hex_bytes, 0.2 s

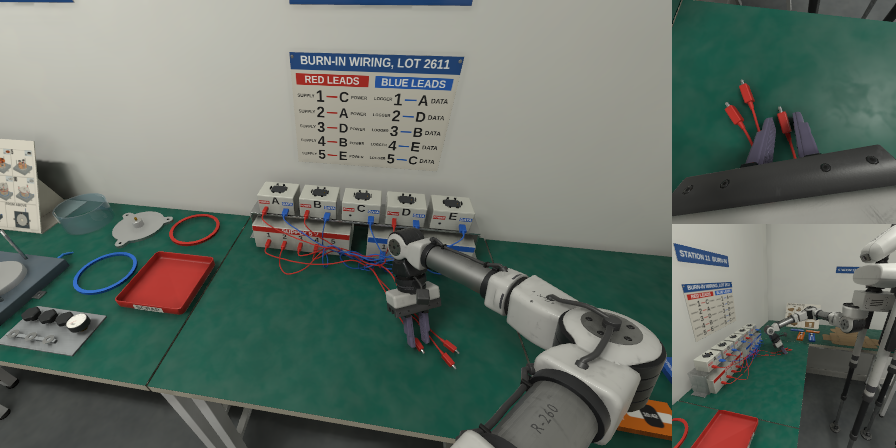R 188 633 369, 15 84 -52, -96 -1 -29, 25. Base. Head 7 39. Camera 655, 0 63 78, 100 0 0

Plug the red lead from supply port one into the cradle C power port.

7C47F584B800800800C68800800800800800
